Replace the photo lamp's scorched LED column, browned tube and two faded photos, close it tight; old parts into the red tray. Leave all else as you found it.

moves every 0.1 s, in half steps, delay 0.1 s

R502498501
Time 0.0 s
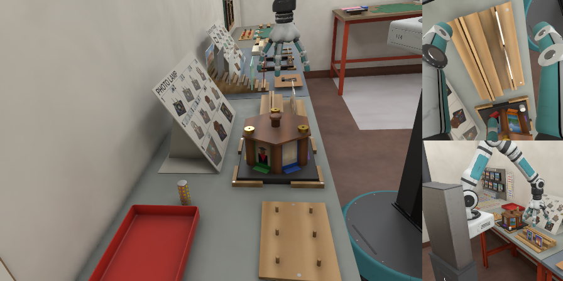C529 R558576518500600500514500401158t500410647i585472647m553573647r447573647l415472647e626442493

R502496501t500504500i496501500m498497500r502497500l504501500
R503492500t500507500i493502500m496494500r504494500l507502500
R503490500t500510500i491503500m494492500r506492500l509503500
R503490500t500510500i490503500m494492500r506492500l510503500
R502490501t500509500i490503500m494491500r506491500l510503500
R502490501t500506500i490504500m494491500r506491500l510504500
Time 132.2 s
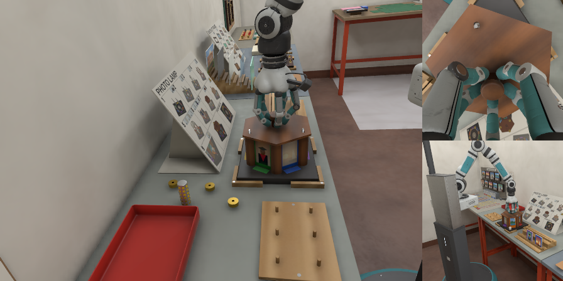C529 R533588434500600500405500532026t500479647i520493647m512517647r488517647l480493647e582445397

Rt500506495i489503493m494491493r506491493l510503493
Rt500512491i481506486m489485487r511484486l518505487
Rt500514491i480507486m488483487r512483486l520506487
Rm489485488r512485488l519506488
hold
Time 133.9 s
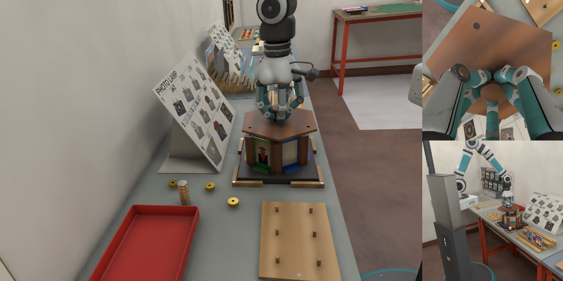C529 R532579418500600501405500532018t500483645i516495646m510514645r490513645l484494645e589438386

R494512394
R494514394
R496514395
R495516396
R494520398
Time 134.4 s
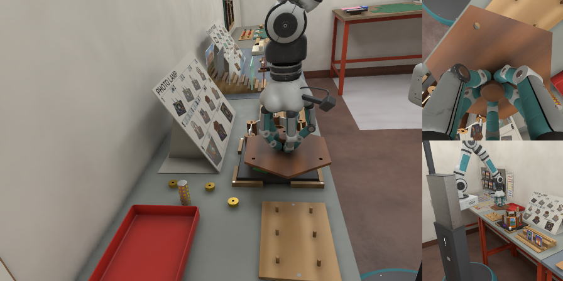C529 R530583389500600501405500532018t500483645i516495646m510514645r490513645l484494645e588437376

R494532408
R496546422
R495564439
R496576455
R499578474
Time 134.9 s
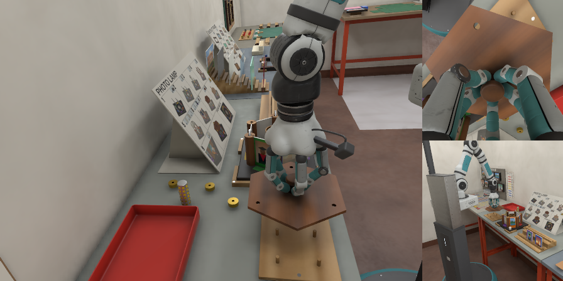C529 R528594366500600501405500532018t500483645i516495646m510513645r490513645l484494645e577442367

R501572488
R502552497
R502530501i480506487m490485490r511485489
R503512502
hold
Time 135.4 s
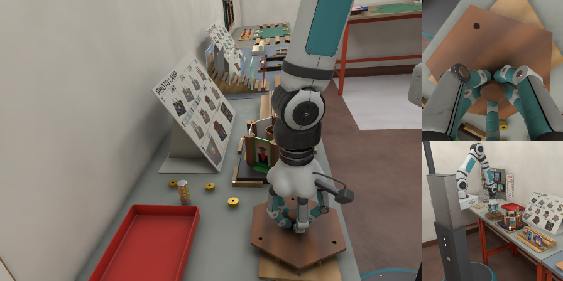C529 R528611362500600500405500532018t500483645i516495646m510513645r490513645l484494645e563452364

hold
hold
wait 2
R499498504
hold
hold
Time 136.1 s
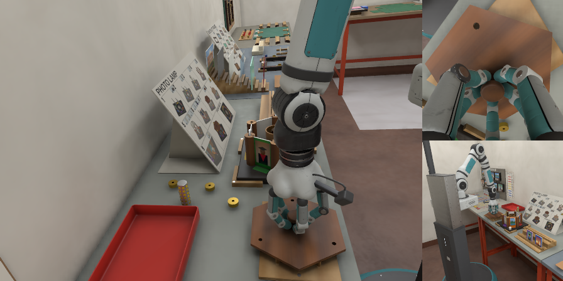C529 R528611362500600500405500532018t500483645i516495646m510514645r490513645l484495645e562453364

hold
Rt500507497i490503494m495492495r506492495l510503495
Rt500499500i499500500m500499500r500499500l501500500
Ri501500500m500501500r500501500l499500500
Rm500501500r500501500
Rt500500499i500500499r500500499l499500499
Rt500499499i500500499m500501499r499500499
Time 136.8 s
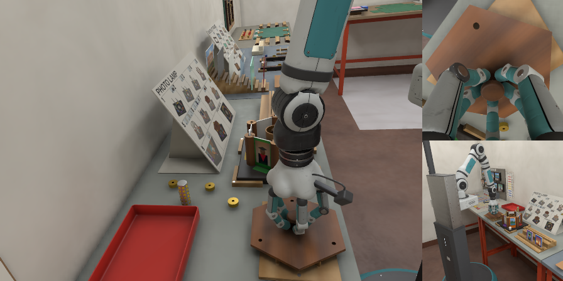C529 R528611362500600500405500532022t500481646i518494646m511515646r489515646l482494646e562453364

Rt500495499i505498499m503504499r497504499l495498499
Rt500490501i511497500m507509500r493509500l491497501
Rm506508501l491497501
Ri507498501r496506501l493498501
Rr498503501
hold
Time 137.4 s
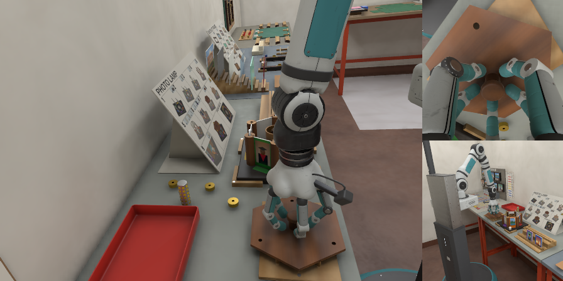C529 R528611362500600500405500532042t500471646i528491646m517523646r483523646l473491646e562452364

Rt500499500
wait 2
R502476501
R502452504t500498500i502499500m502503500r499502500l497499500
R503432512t500494500i506498500m504506500r496505500l494498500
R505424526t500491500i509497500m506508500r495508500l491497500
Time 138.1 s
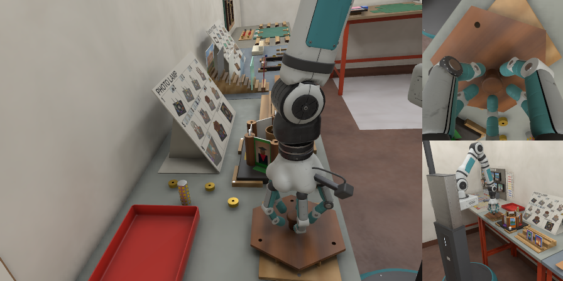C529 R528606362500600500405500532045t500469646i529491646m518524646r482525646l471491646e567449365

R505434554500502500500t500490500i510497500m506508500r494509500l490497500
R506452579
R506468596
R508478603501502498500r499501500
R508484606
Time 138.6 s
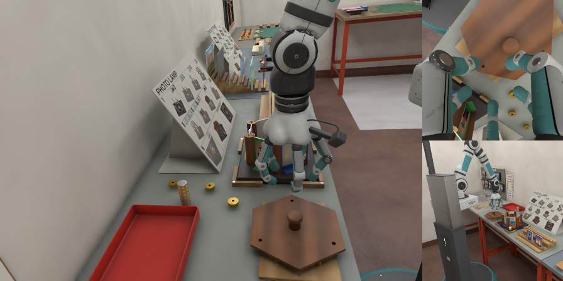C529 R529591378500600500405500533068t500458646i540487646m524534646r476534646l460487646e580440373

R507486608500502500500
R507484608
R509484609
R509484609503502500500
R508486606
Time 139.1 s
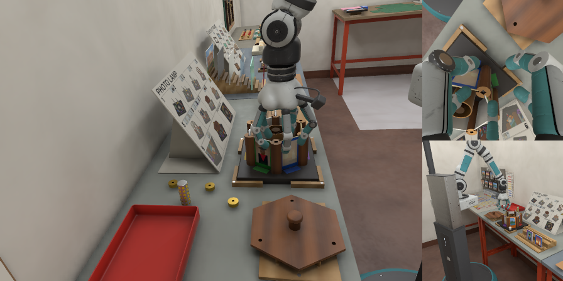C529 R531587407500600499406500534068t500458646i540487646m525534646r475534646l459487646e584440385

R508488600
R506494592503502500500
R505506566
R504516538
R502512517
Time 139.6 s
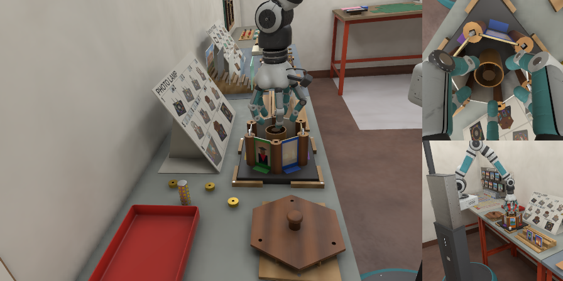C529 R533585433500600500407500536068t500458646i540487646m525534646r475534646l459487646e584443395

R500502503500500500500
R501498498
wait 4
R501498498
hold
hold
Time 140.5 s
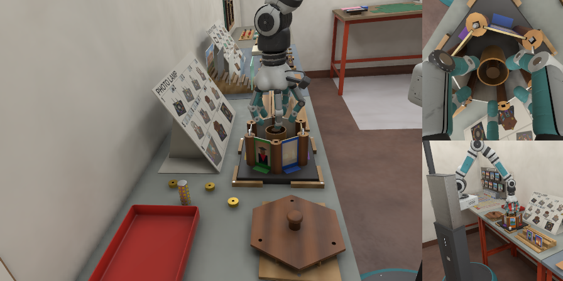C529 R533587435500600500407500536068t500458646i540487646m525534646r475534646l459487646e583444397

hold
R502512497
R502526497
R501538498
R500540500t500501500i499500500r501499500l501500500
R503534500t500504500i495501500m497497500r503496500l505501500
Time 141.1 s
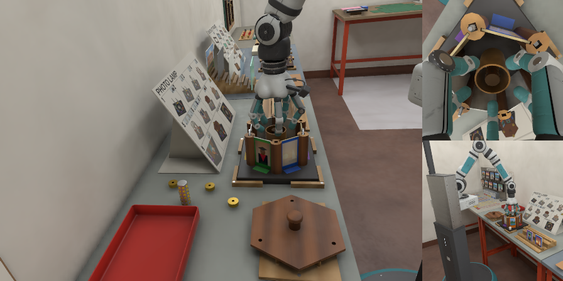C529 R533593434500600500407500536068t500458646i540487646m525534646r475534646l459487646e580446399

R503522500t500508500i492502500m495494500r505493500l508502500
Rt500510500i490503500m494491500r506491500l510503500
Rt500511500i490503500m494491500r506491500l510504500
Rt500502499i497501499m498497499r502497499l503501499
Rt500505497i492503496m495494496r506492495l508503496
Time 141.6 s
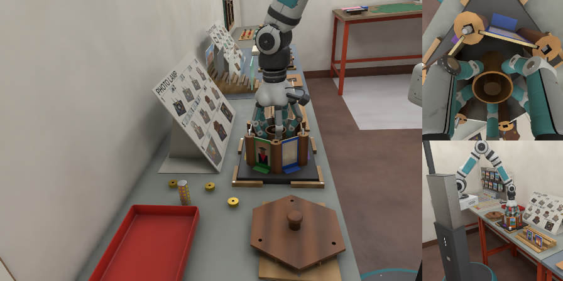C529 R533597434500600500407500536053t500466647i533489647m520528647r480528648l467489647e577449401

Rt500509495i486505493m492489493r509487492l514504493
hold
Rr509488495
Rm492490496r509489495l512505495
hold
hold
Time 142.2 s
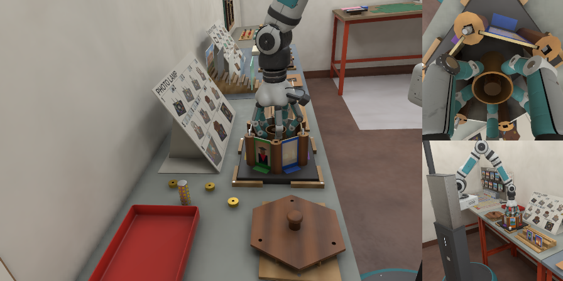C529 R533597434500600500407500536051t500466646i532489646m520527645r480527646l468489646e577449401

R501488498
R501472498
R503442500
R503414500
R501398498
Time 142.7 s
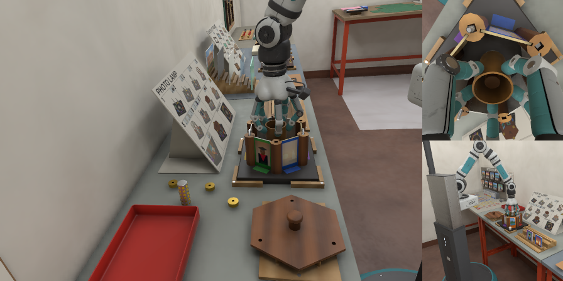C529 R533591434500600500407500536051t500466646i532489646m520527646r480527646l468490646e581446398

R500396497
R489404492
R476420485
R458448473
R440474463
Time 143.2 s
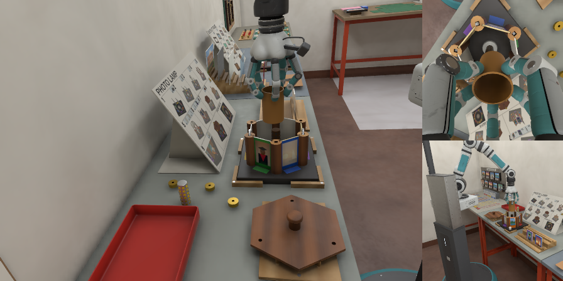C529 R530565432500600500407500536051t500466646i532489646m520527646r480527646l468490646e594437387

R426500452
R418516446
R412522444499498502500
R412524444
R415526444
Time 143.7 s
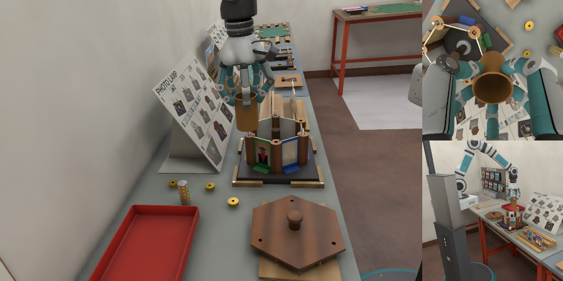C529 R510565420501600500406501535051t500466646i532489646m520527646r480527646l468490646e583441386

R415526444
R413524446
R413524446
R413524443500498503500
R413524443m491490495l512503495
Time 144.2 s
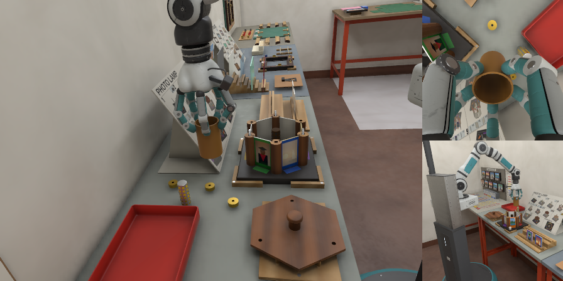C529 R485573404501600500406501535051t500466646i532489646m520527646r480527646l468490646e566451383

R415524444
R413524446
R413524446499498502500
R416524445
R419526447
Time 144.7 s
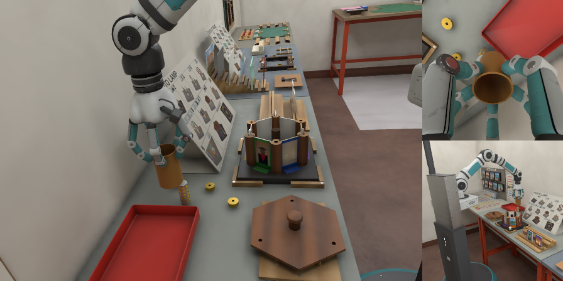C529 R461580389500600500406500534051t500466646i532490646m520528646r480527646l468489646e549468377

R427528453
R449530467
R473526482
R491514496
hold
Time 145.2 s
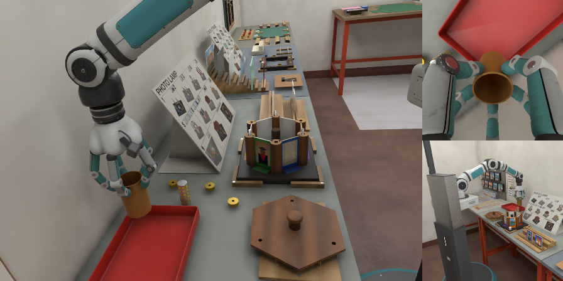C529 R444588378500600500406500533051t500466646i532490646m520528646r480527646l468489646e539486373

hold
hold
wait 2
R503498502
hold
hold
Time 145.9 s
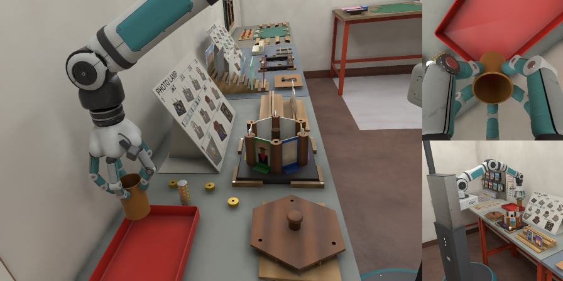C529 R444589378499600500406500533051t500466646i532490646m520528646r480527646l468489646e538486373

hold
R506516505i487504495m492489495l512505496
R510536507501500498500
R508550506
R503550502
R502538501
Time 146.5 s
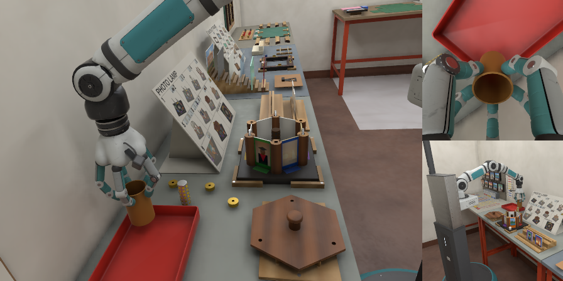C529 R445596379500600500406500533051t500466646i532489646m520527646r480527646l468490646e537490373

R502522501
R502508501
R502500501
hold
hold
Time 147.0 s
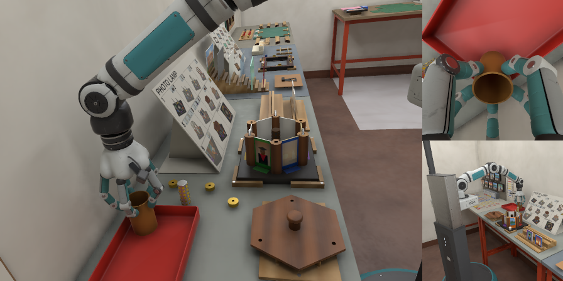C529 R445602380500600501406500533052t500466646i532489646m520528646r480528646l468489646e536493374

Rt500504499i493502498m496495498r505494498l506502498
Rt500501500i499500500m500499500r500499500l501500500
Rt500499500i501500500m500501500r500501500l499500500
Rm500501500r500501500
Rt500499500i501500500m500501500r500500499l499500500
Rt500499500m501501500r499501500
Rt500495500i505498500m503504500r497504500l495498500
Rt500494500i506498500m504505500r496505500l494498500
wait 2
Rt500499500
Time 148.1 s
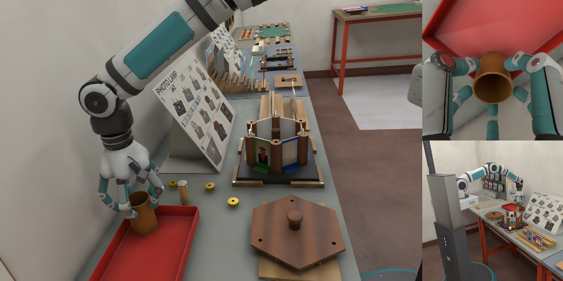C529 R445602379500600501406500533066t500459646i539487646m524533646r476533646l461487646e536493374

Ri501500500l499500500
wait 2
R503478500
R508456503i499500500m500499500r501499500l501500500
R527448518t500504500i495501500m498496500r503496500l505501500
R552456534t500508500i492503500m495494500r505493500l508503500
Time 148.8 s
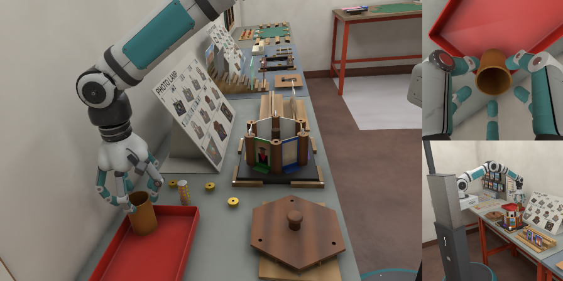C529 R446596380500600501406500533068t500458646i540487646m525534646r475534646l460487646e537490374

R574468548t500510500i490503500m494492500r506492500l510503500
R588478556t500510500i490503500m493491500r506491500l510503500
R593482559t500502500i496501499m498497499r502497499l504501499
R594482558i500501500m500500501r500500501l501500500
R594484558t500501500i498501500m499499500r501499500l502501500
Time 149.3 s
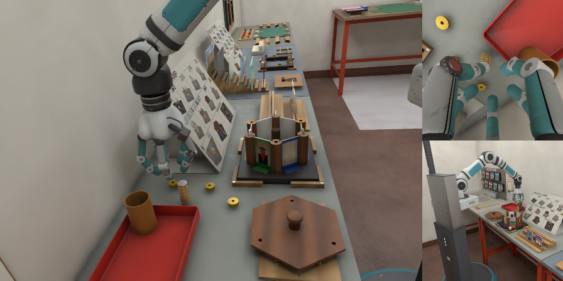C529 R467589394500600500406500533046t500469646i529490646m518525646r482525646l471490646e548469379

R594484558498502499500t500501500i499500500m499499500r501499500l501501500
R595484560t500505498i493502497m495494497r505494497l507503497
R595482560t500501500i499500500m499498500r501498500l501500500
R593482559501500498500i499500500m499499500r501499500l501500500
R593482559t500503499i495502498m497496498r503496498l505501498
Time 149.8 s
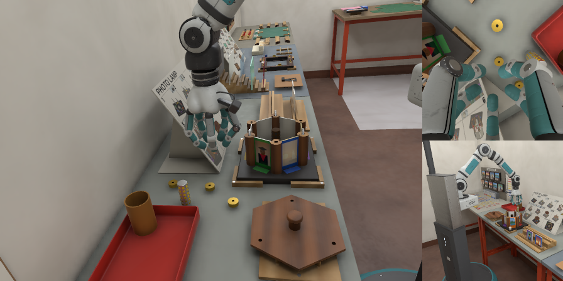C529 R493585410500600499406500534040t500471645i526492645m516522645r484522646l475492645e563454386

R594484558t500501501i500500501m500500501r500500501l499500501
R594484558501502498500t500501500i499501500m499499500r501498500l501501500
R594484558t500504499i495502498m497495498r504495498l506502498
R591484558t500499501i501500501m501501501r499501501l499500501
R588494556t500499501i503499501r498503501l497499501
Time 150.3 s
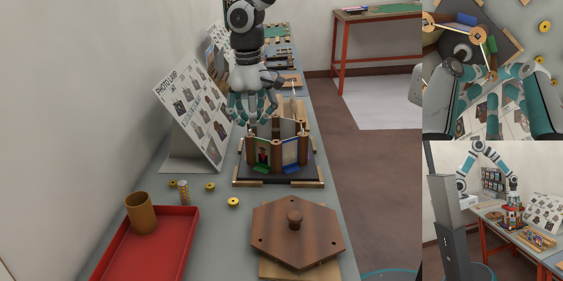C529 R518581426500600500406500535032t500474645i522493644m514519645r487519645l478493645e578445391

R580506550i505498502l495498502
R553520532
R525528516500502500500
R509522504
hold
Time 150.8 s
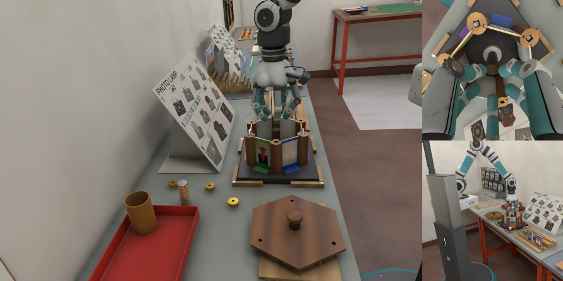C529 R533585435500600500407500536040t500472647i527491646m516522647r484523646l474492646e584443396

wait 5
R501498498
hold
hold
hold
R501516498
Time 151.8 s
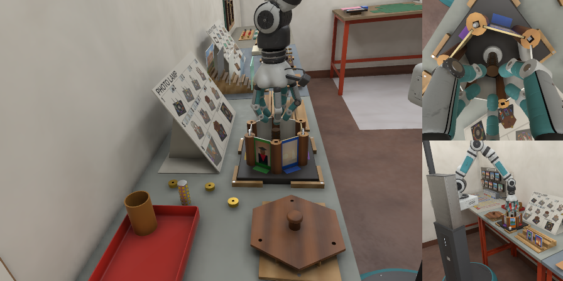C529 R533585435500600500407500536040t500472647i527491646m516522647r484523646l474491646e584444396

R502534497
R504548498
R504552498t500502500i499500500m499499500r501499500l501500500
R503542500t500505500i496501500m497496500r503496500l504501500
R501526498t500508500i493502500m495493500r505493500l508503500
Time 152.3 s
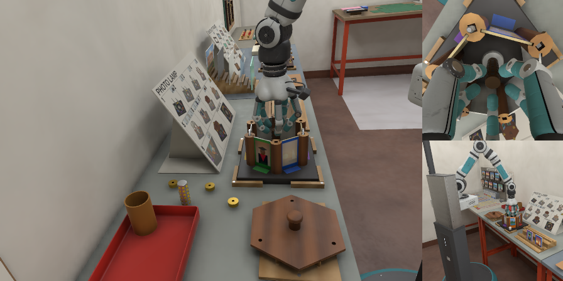C529 R533595434500600500407500536039t500472647i527491646m516522647r484523646l474491646e579448400

R501512498t500510500i490503500m493491500r506491500l510503500
Rt500511500i489504500m493490500r507491500l511504500
R503498500t500505500i490504500m497495500r503496500l505502500
Rt500499499i495502500m500499499r500500499l500500499
Rt500511493i487504492m490487490r509487491l515504491
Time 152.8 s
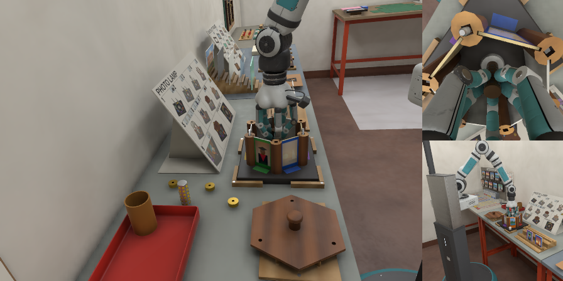C529 R533599434500600500407500536020t500482648i517495648m511515649r489515648l482494648e576450402

Rt500521487i475508481m482476480r517476481l527508481
Rt500522487i474508480m482475479r518475480l529509480
Rt500519489i476507483m484477482r516477482l526508483
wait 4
R503496500
hold
hold
R503488500
R503482500
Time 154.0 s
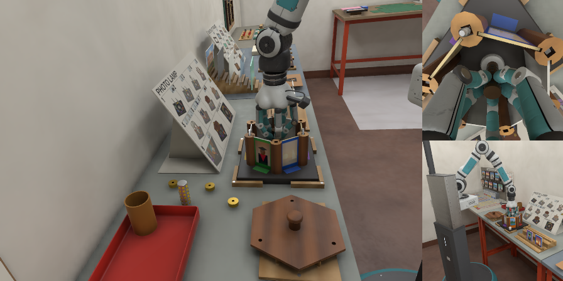C529 R533599434500600500407500536017t500484646i515495646m510513647r490514646l484495646e576450402

R503480500t500520488i475508481m482477480r517476481l527509481
R503484500
hold
hold
R500498500
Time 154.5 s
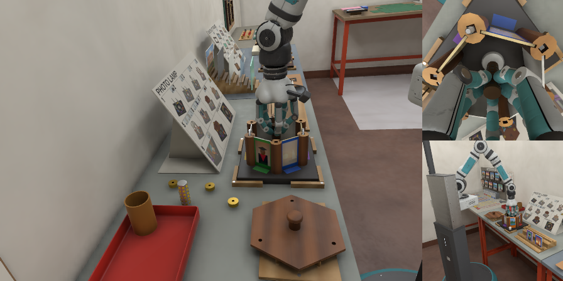C529 R533595434500600500407500536017t500484646i515495646m509514647r490514647l484495646e579448400

hold
hold
R503498500
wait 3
R501476498
R499452494500498500500
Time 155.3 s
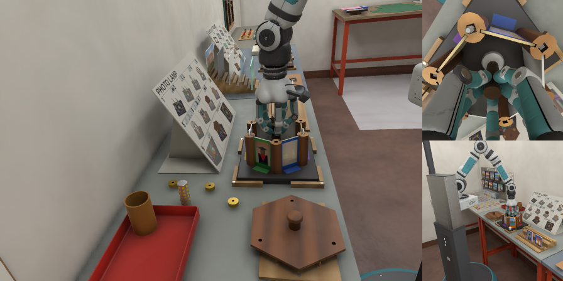C529 R533595434500600500407500536017t500484646i515495646m509514647r490514647l484495646e579448400

R491432488
R483422480500498500500
R468430469500496500500
R457448458
R443470445500498500500t500522487i472509478m481474477r518474477l530510478
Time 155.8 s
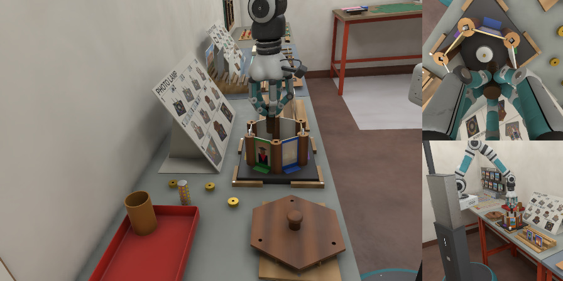C529 R528577429500600500406500533017t500484646i515495646m509514647r490514647l484495646e586441391

R434486438500496500500t500524485i469510475m479472474r520471474l533511475
R427500431t500525484i468510473m478471472r521470472l534512473
R424508428
R423510425499496502500
R423510425
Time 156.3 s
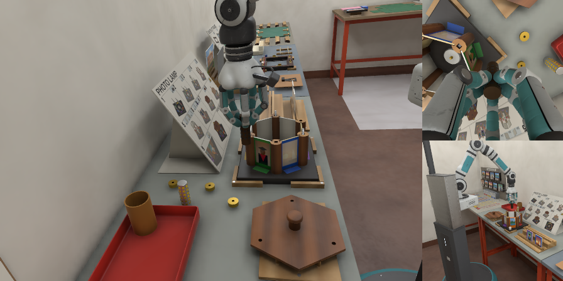C529 R508576411501600501405500531017t500484646i515495646m509514647r490514646l484495646e579443385

R423510425499496502500
R424510428
R424508428500498500500
R422510427499496502500
R425514427499496502500
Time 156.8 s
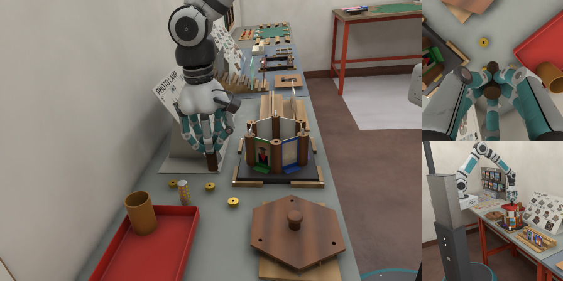C529 R486579391501600501404501528017t500484646i515495646m509514647r490514646l484495646e565451378

R429518432
R440534443499496502500
R457548458
R477550478
R492540491499498502500
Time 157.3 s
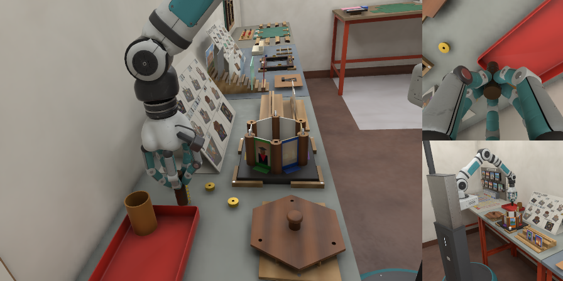C529 R470589375501600500403501525017t500484646i515495646m509514647r490514646l484495646e552463372

R500520497
R502504501
hold
hold
hold
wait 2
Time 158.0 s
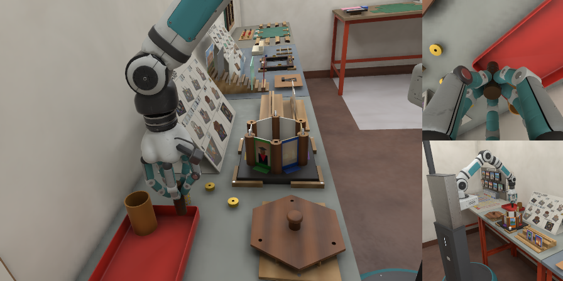C529 R469593375500600500403500525017t500484646i515495646m509514647r490514646l484495646e549467371

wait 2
R499516504
R498536506
R498550503
R500548500
R503538500
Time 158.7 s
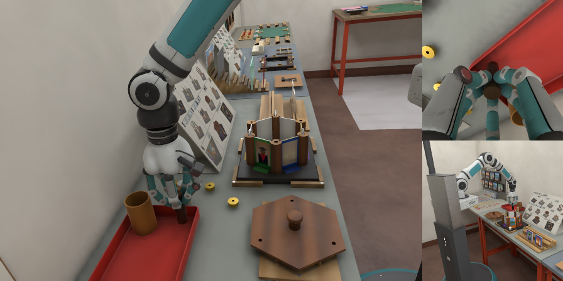C529 R468601375500600500403500525017t500484646i515495646m509514647r490514646l484495646e546471372

R502522501502500501500
R502508501
hold
hold
Rt499513493i482505488m488484488r512483488l519507489
Rt500500499i499500500m500499500r500499500l501500500
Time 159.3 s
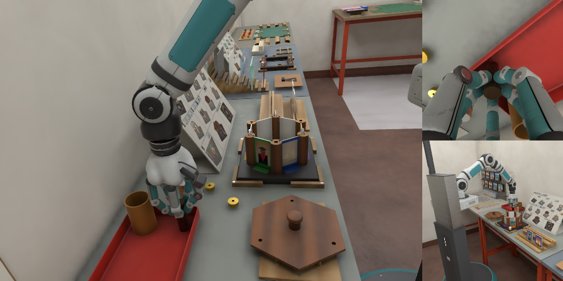C529 R468606375500600501403500525017t500484646i515495646m509514647r490514647l484495646e544474372

Rt500499500i501500500m500501500r500501500l499500500
hold
Rt500500499i500500499m500500499r500500499l500500499
Rt500499499i500500499m500500499r500500499l500500499
Rt500495499i504499499m503504499r497503499l496499499
Rt500491500i509497499m506508499r495507499l492497499
Rt500491501i510497500m506508500r494508500l490497500
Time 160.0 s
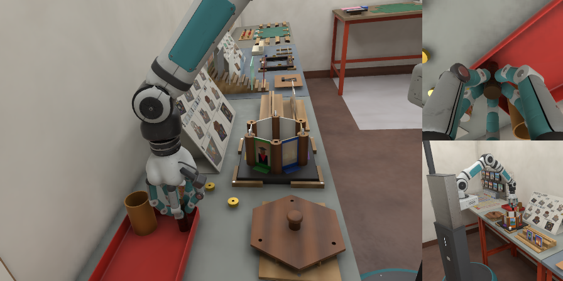C529 R468606375500600501403500525024t500480646i518494646m511516647r488516646l481494646e544474372

Rt500495501i507498501m504505501r496505501l494498501
Rr499502501l498499501
Ri500499501
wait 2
R502474501
R502450504500498500500
